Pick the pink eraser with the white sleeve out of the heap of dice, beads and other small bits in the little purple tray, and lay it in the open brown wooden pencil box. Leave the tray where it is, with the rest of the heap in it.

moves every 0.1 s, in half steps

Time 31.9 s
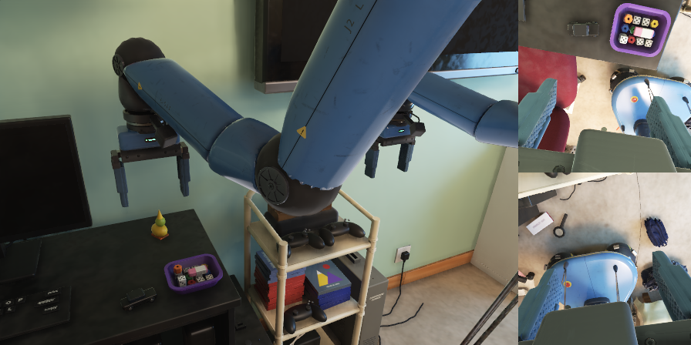C525 R582596460500600500592500540094e622544391 L456580393500600500592500540094e513543342

R500500500500500500488
R491496496500496502500 L496492499502500502500
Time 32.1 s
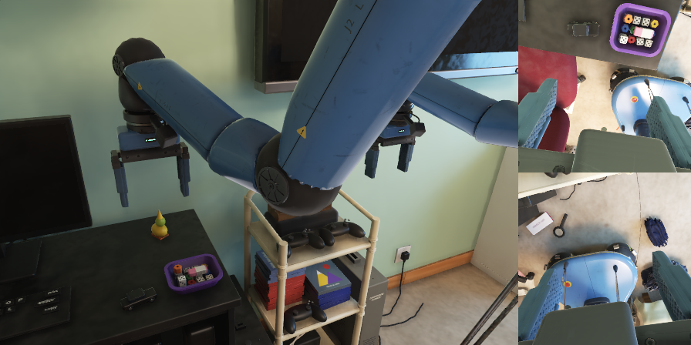C525 R582596460500600500592500540094e622544391 L456580393500600500592500540094e513543342

R480488492500492502475 L489478496505498505500
R460478484503484504500 L478458492508496511500
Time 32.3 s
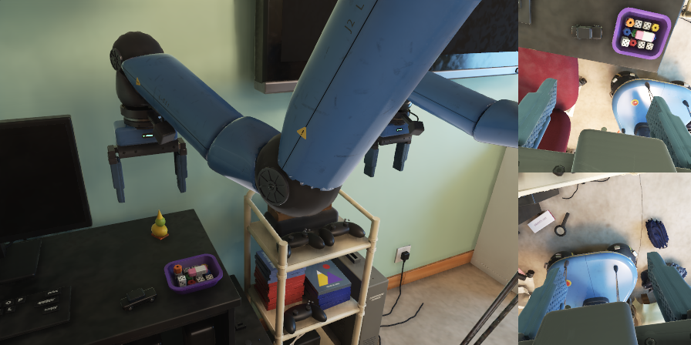C525 R579594459499600500590501544077e622544391 L454577393497600503591502541094e513543342

R438468474504474507473 L467440488512494518500
R426462468504470509500 L458426486516492521500
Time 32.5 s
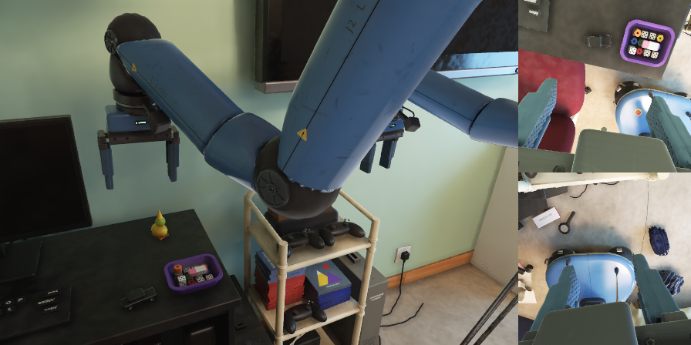C525 R571590456495600502584503554057e620544390 L450570392489599508590506544094e513544341

R420458465504468509487 L454416485517490523500
R415458464502466510500 L450412485517490525500
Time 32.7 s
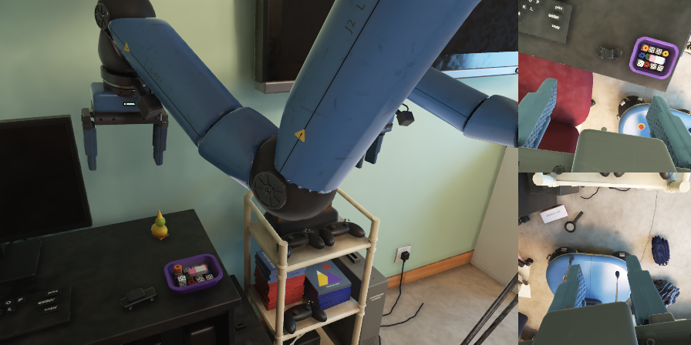C525 R562586451492600502577505564044e617544389 L445560390480597514587511548094e512543340

R415458464502464512488 L450410485519490525500
R416458466504464511500 L453414487517490523500
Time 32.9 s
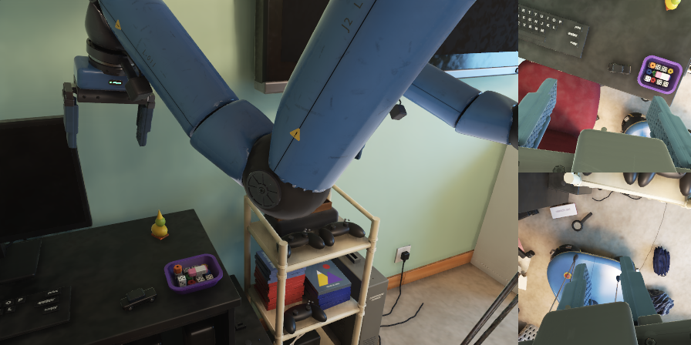C525 R553581448487599502567507574032e614543389 L439550388470593520584515552094e510543339

R415458464504466509500 L456420486516492521500
R415456464502466510500 L465436489514494518500
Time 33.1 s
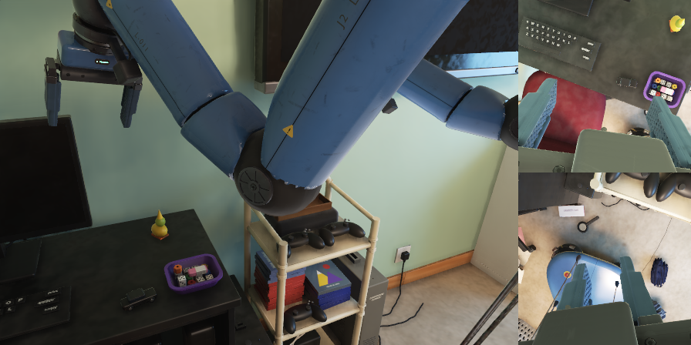C525 R543576444484599502556508582032e610541389 L434542387463589525581519555094e507542339

R415456464502466512500 L476456493509496513500
R415456464504466511500 L487476496505496507500
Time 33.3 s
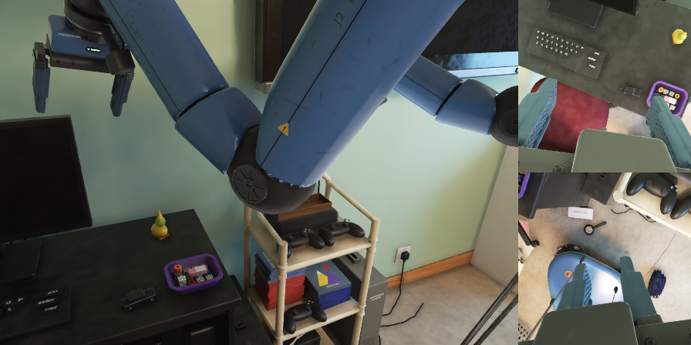C525 R534571440479598501544509589032e605539390 L432538386459587527580520557094e506541339

R415458462504466511500 L496490499503498504500
R415458462504466511500
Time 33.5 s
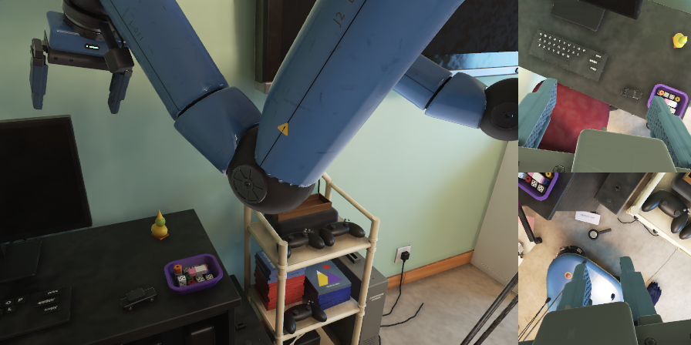C525 R524567435475597499532509595032e600537390 L432537386458587527579521558094e506541339

R415456464502466510500
R417456463502464510500
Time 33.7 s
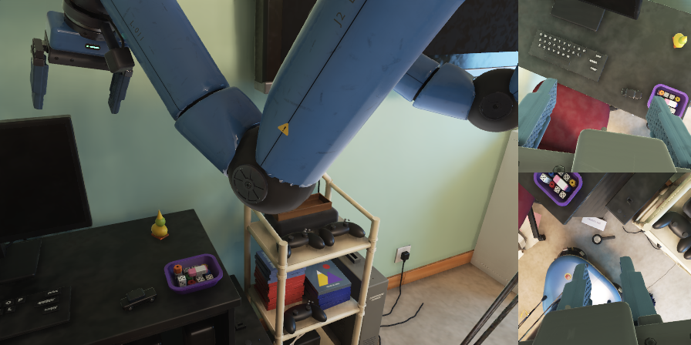C525 R515562431472596497518509598032e595533391 L432537386458587527579521558094e506541339

R417456463504464511500
R417458462504466511500
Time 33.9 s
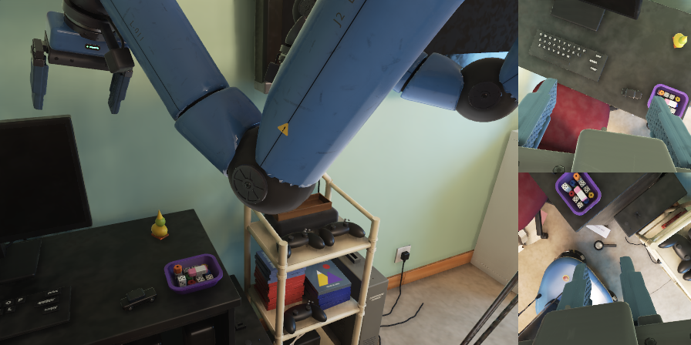C525 R505557427469595494504507600032e590529391 L432537386458587527579521558094e506541339

R417456462504466511500
R417456462504466511500
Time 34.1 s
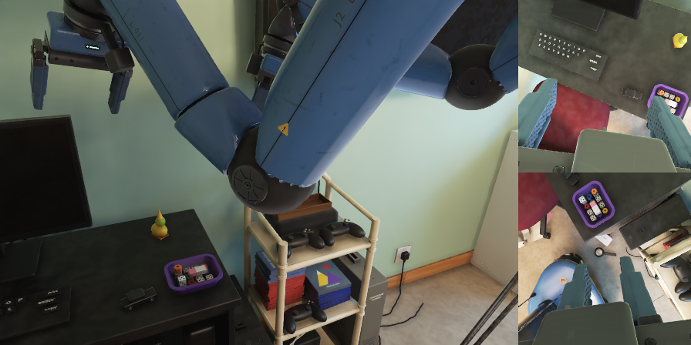C525 R498554424467594492494506600032e584525391 L432537386458587527579521558094e506541339

R417456462504466511500
R419456463502466510500
